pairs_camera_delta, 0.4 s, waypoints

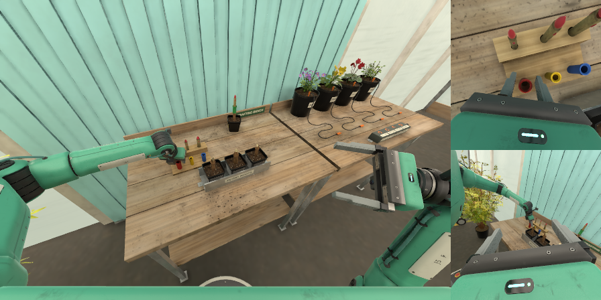R 258 43 347, -94 -19 30, 30 -88 38, 110. L -233 54 771, 1 38 92, 100 2 -1, 42. Camera 623, 0 -72 -69

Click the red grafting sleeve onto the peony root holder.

R: position x=+0 y=+0 z=+0 rotation rx=+0.0 ry=+0.5 rz=+0.5 | L: position x=+0 y=+7 z=+7 rotation rx=+0.0 ry=+0.5 rz=+0.1
